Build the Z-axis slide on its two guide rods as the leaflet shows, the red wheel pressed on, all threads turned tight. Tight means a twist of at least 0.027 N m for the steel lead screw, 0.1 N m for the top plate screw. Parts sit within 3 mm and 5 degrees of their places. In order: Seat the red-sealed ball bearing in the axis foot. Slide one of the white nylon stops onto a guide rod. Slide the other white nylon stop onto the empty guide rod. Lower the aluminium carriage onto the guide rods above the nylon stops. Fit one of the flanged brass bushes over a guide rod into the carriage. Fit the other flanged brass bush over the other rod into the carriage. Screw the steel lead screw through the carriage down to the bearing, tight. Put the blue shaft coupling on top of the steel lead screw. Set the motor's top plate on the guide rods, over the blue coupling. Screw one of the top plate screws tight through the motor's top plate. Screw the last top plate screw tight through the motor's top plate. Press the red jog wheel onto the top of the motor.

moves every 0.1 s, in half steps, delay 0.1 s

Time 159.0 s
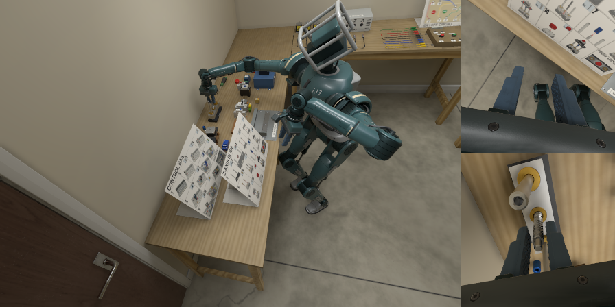C550 R432747568500600500600500498020e504700591 L529693416469595495483500599035e601660372

R500500500500390500500
R500500500500390500500
R500500500500390500500
R500500500500390500500
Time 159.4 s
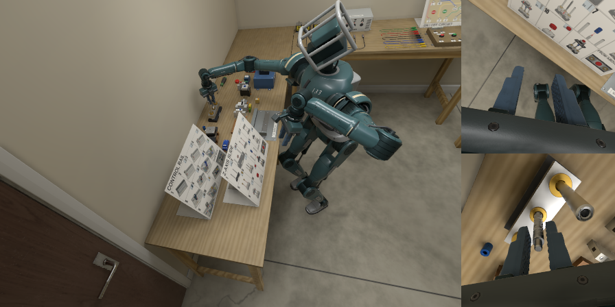C550 R432747568500600500570500572020e504699592 L529693416469595495483500599035e601660372

R500500500500390500500
R500500500500390500500
R500500500500390500500
R500500500500390500500
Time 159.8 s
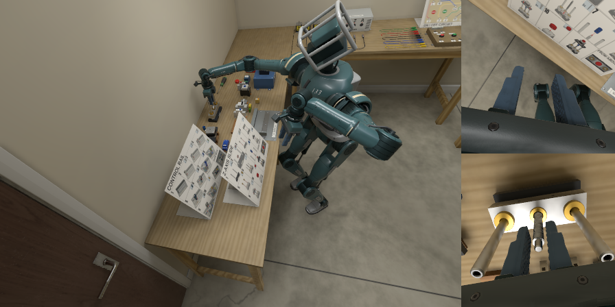C550 R433747568500600500495500600020e504699592 L529693416469595495483500599035e601660372

R500500500499390498500
R500500500499390498500
R500500500500390500500
R500500500500390500500
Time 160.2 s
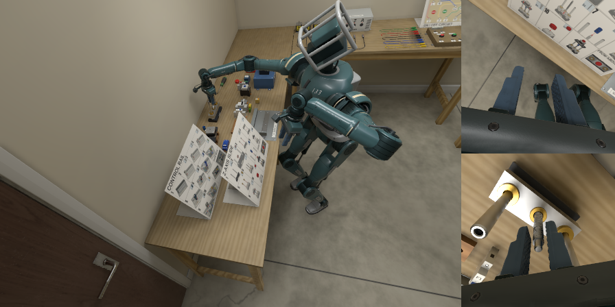C550 R432747568500600500423500564020e504698592 L529693416469595495483500599035e601660372

R500500500500388500500
R500500500500388500500
R500500500500390500500
R500500500500390500500
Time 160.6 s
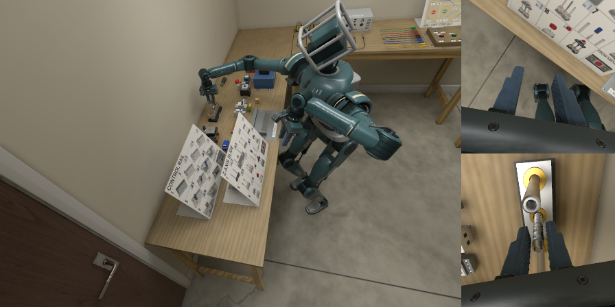C550 R433747568500600500401500487020e504698592 L529693416469595495483500599035e601660372

R500500500500390500500e501492502
R500498500500390500500
R500498500499390498500
R500500500499390498500
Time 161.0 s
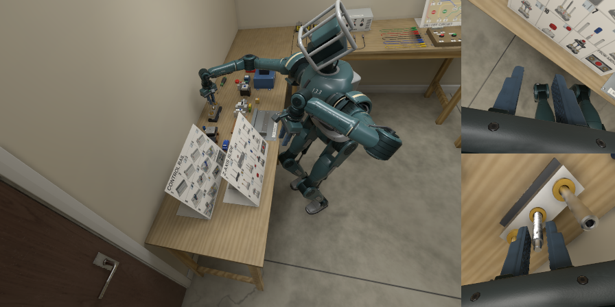C550 R433747568500600500442500418020e504697592 L529693416469595495483500599035e601659372

R500502500500390500500
R500500500500406500500
R500500500500448500500
hold
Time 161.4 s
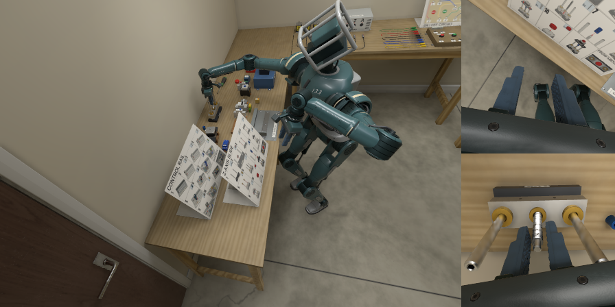C550 R433747568500600500510500401020e504697592 L529693416469595495483500599035e601659372

hold
R501500502500502500489
hold
R500500500500500500500
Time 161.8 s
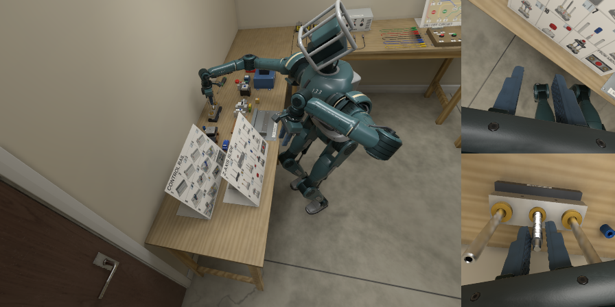C550 R433747568500600500512500401011e504697592 L529693416469595495483500599035e601659372

hold
R499500498500516500500
R500500500500560500500
R500502500500596500500
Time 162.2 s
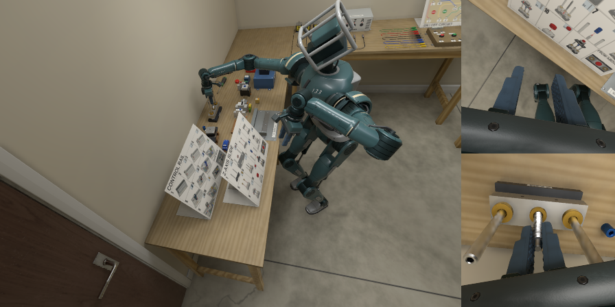C550 R433747568500600500502500400011e504697592 L529693416469595495483500599035e601659372

R500502500500608500500
R500502500500610500500
R499502498500610500500
R499502498500610500500
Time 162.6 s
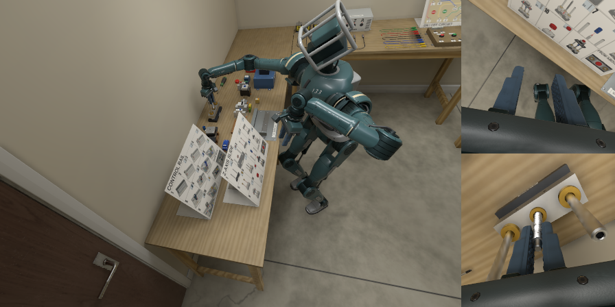C550 R433747568500600500430500429011e504697592 L529693416469595495483500599035e601659372

R500502500500610500500
R500502500500610500500
R500502500500610500500
R499502498500610500500
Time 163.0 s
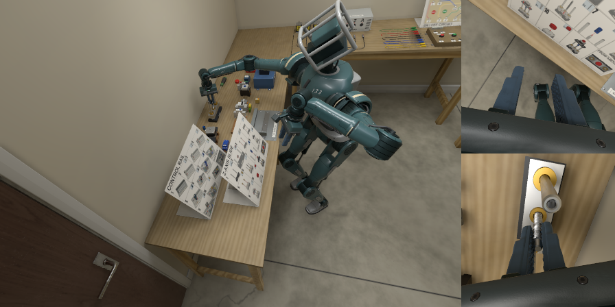C550 R433747568500600500400500503011e504698592 L529693416469595495483500599035e601659372

R499502498500612500500
R500502500500610500500e501496502
R500502500500610500500
R500502500500610500500
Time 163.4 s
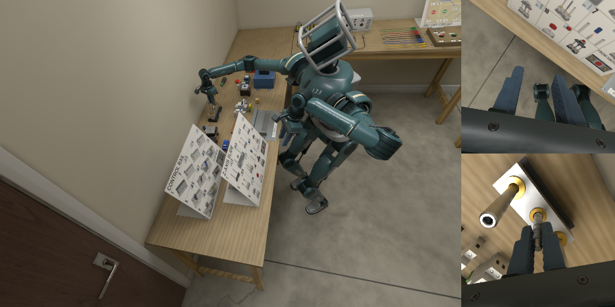C550 R433748568500600500434500575011e504698592 L529693416469595495483500599035e601660372

R500502500500610500500
R499502498500612500500
R499502498502610499500
R500502500500610500500
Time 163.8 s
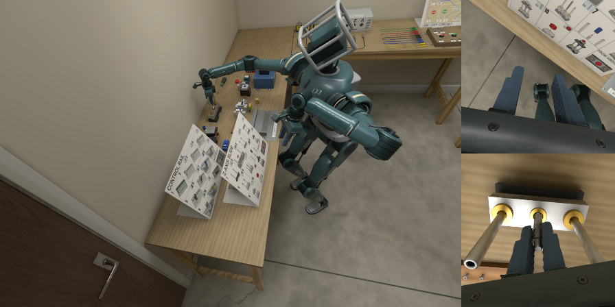C550 R433748568500600500511500599011e504699592 L529693416469595495483500599035e601660372

R500502500500610500500
R500502500500610500500
R500502500500610500500
R500502500500612500500
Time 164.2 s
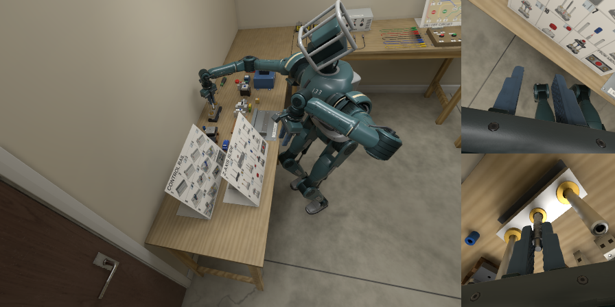C550 R433748568500600500580500560011e504700592 L529693416469595495483500599035e601660372

R499502498500610500500
R499502498500610500500
R500502500500610500500
R500502500500610500500
